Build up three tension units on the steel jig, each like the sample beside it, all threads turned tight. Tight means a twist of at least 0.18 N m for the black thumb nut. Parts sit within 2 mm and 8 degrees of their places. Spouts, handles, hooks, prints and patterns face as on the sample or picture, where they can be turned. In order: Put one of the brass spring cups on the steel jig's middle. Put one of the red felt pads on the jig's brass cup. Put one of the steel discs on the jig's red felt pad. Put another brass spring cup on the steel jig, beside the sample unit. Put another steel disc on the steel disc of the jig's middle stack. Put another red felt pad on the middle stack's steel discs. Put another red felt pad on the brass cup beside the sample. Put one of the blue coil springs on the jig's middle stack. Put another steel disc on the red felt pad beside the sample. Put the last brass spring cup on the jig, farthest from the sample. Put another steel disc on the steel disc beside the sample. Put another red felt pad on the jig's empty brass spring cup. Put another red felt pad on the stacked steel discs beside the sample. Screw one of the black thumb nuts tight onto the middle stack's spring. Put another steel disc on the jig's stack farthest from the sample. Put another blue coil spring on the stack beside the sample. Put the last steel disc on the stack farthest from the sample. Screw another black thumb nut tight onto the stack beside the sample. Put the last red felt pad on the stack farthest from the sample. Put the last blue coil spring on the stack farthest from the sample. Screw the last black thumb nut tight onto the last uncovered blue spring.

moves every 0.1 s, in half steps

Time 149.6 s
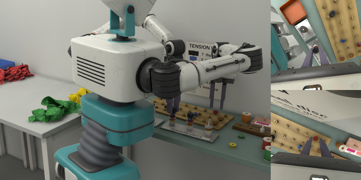C519 R591636584500600500592500461033e593561509 L538629555500600500587500549025e498533612

L497498503500618500500e504532519
L497498503502620500500
L497498503502620500500
L499498504500618500500
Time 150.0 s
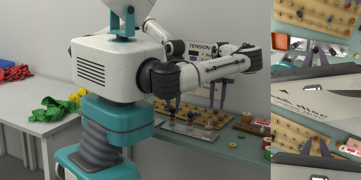C519 R591636584500600500592500461033e593562509 L538629555500600500593500462024e499540616

L499498504500618500500e504524511
L499498504500618500500
L499498504500618500500
L499498504500620498500
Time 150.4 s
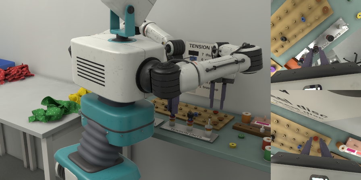C519 R591636584500600500592500461033e593561509 L538629555500600500529500404024e500546618

L500498502500620498500e502520507
L500498502500618500500
L500498502500610500510
L500498502500568500500
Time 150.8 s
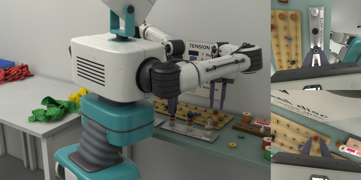C519 R591636584500600500592500461033e593561509 L538629555500600500449500414024e501552620

L500498502500524500500
hold
hold
L500500500
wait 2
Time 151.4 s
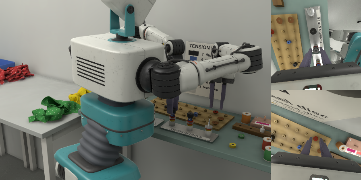C519 R591636584500600500592500461033e593561509 L538629555500600500445500416034e501552620

hold
L500500500500450500500e500484492
L500500500500400500500
L500500500500384500500
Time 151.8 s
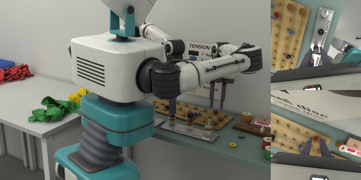C519 R591636584500600500592500461033e593561509 L538629555500600500490500400034e500550620

L500500500500382500500
L500500500500382500500e496472491
L500500500500382500500
L500498500500382500500
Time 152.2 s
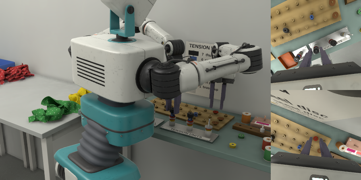C519 R591636584500600500592500461033e593561509 L538629555500600500571500430034e500544618

L500500498498382501500
L500500498498382500500e495470488
L498500500500382500500
L500498500500384500500
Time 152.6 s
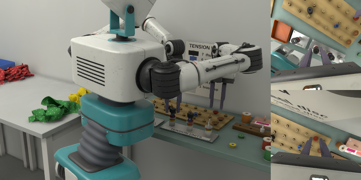C519 R591636584500600500592500461033e593561509 L538629555500600500599500512034e499538615

L500500500500384500500e492466482
L500500500500382500500
L500500500500382500500
L500500500498382500500
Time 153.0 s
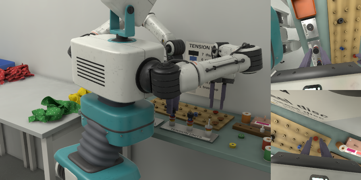C519 R591636584500600500592500461033e593561509 L538629555500600500553500585034e497531611

L500500500498382500500e490462473
L500498500500382500500
L500498500500382500500
L500500500500384500500
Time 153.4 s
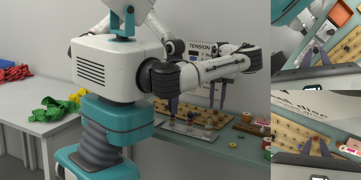C519 R591636584500600500592500461033e593561509 L538629555500600500467500594034e495523604

L500500500500384502500
L500500500500382500500e487462450
L500500500500382500500
L500500500500384500500
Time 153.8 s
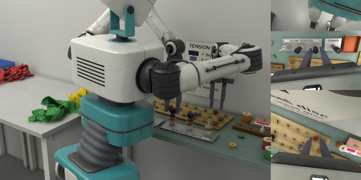C519 R591636584500600500592500461033e593562509 L538629555500600500406500533034e493515594

L502500500500384500500
L500500500500382500500
L500500500500390500480
L500500500500432500500
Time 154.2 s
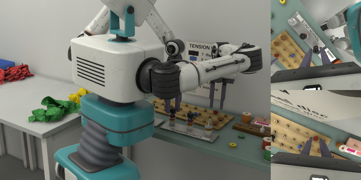C519 R591636584500600500592500461033e593561509 L538629555500600501411501454034e490509581

hold
hold
hold
hold
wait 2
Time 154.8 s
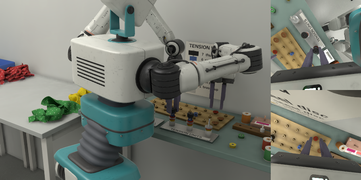C519 R591636584500600500592500461033e593561509 L538629555500600500413501450024e490509580

L500500500500550500500
L500500500500598500500
L498500500500616500500
L498500500500618500500
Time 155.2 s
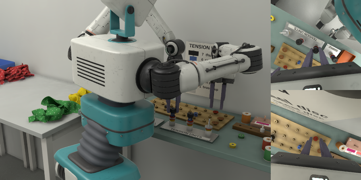C519 R591636584500600500592500461033e593561509 L538629555501600500400500507024e492512588

L498500500500618502500
L498500500500616502500
L498500500500616500500
L498500500500618500500
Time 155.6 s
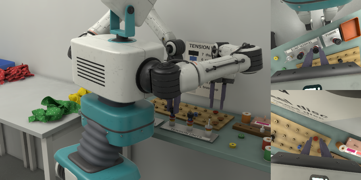C519 R591636584500600500592500461033e593561509 L538629555500600500443500582024e494520600

L498500500500618500500
L498500501500618500500
L498500501500618500500e509534531
L498500501500616500500
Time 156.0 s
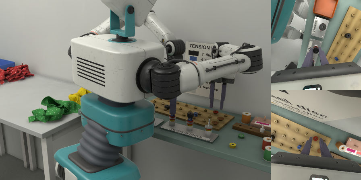C519 R591636584500600500592500461033e593561509 L538629555500600500529500596024e497528609

L498500501500616500500
L498500501502618500500
L497500503502618500500e504528519
L497500503500618500500
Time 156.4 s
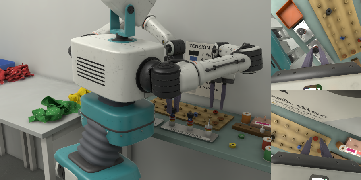C519 R591636584500600500592500461033e593561509 L538629555500600500592500538024e498536614

L497500503500618500500
L497500503500618498500
L499500504500618498500e504524511
L499500504500618500500
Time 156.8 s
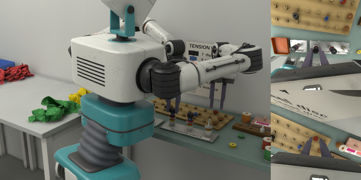C519 R591636584500600500592500461033e593561509 L538629555500600500587500451024e500543617

L499500504500616500500
L499500504500616498500
L500500502500618498500e501518506
L500500502500618500500
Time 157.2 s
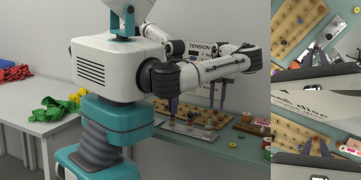C519 R591636584500600500592500461033e593561509 L538629555500600500517500402024e500548619

L500500502500618500500
L500500502500610500510
L500500502500568500500
L500500502500524500500
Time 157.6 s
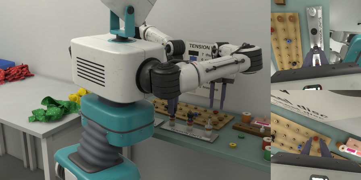C519 R591636584500600500592500461033e593562509 L538629555500600500447500415024e501553620

hold
hold
hold
hold
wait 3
